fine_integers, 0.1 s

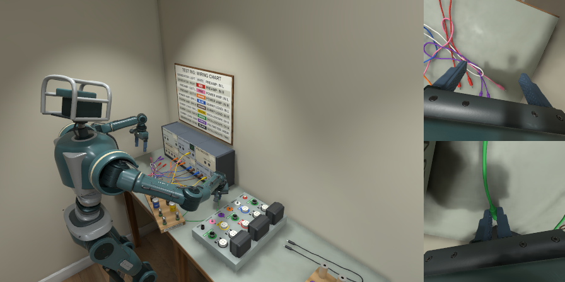R 573 -258 829, 24 30 -92, -78 63 0, 11. L 461 394 958, -21 -1 -98, -2 100 0, 98. Base. Camera -244 -1115 1779, 60 66 -44, 73 -68 -2
57314,-25790,82888,-11946,25017,2407,1056,46064,39381,95783,289,-29334,48,9828,0,0,0

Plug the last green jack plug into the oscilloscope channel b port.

56628,-24527,86654,-11250,25296,2262,36,46042,39369,95822,289,-29340,50,9828,-7,-1,-1
